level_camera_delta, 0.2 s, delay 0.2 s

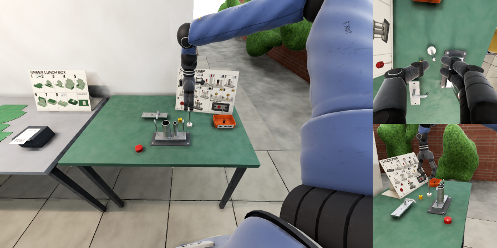R 12 452 654, 0 99 -11, -1 -11 -99, 25, tips 0 -25 177, 15 23 178, -15 23 178. Camera 609, 0 67 74, 100 0 0

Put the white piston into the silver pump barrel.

R500506501500500500501t500499500i500500500m500500500
